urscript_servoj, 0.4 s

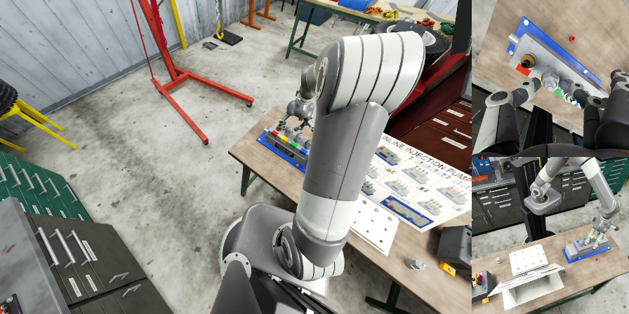R joints -27 29 -21 101 -4 61 61, 596 98 187, 0 0 -100, 23 -97 0, 35, tips 0 -30 175, 30 114 165, 0 28 178, -30 116 164. Torso joints 819. Base. Camera 1 180 820, 46 17 -87, 35 -94 0
servoj([-0.4673, 0.5031, -0.3614, 1.7706, -0.0681, 1.0568, 1.0677])
rq_move(196)
set_thumb([0.000, -0.030, 0.175])
set_index([0.030, 0.114, 0.165])
set_middle([0.000, 0.028, 0.178])
set_ring([-0.030, 0.116, 0.164])
set_torso([0.819])
set_base([0.000, 0.000, 0.0000])

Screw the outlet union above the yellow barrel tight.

servoj([-0.4101, 0.4839, -0.2866, 1.7593, -0.1300, 1.0795, 0.7710])
rq_move(195)
set_index([0.030, 0.124, 0.158])
set_ring([-0.030, 0.124, 0.157])
set_base([0.000, 0.000, 0.0001])
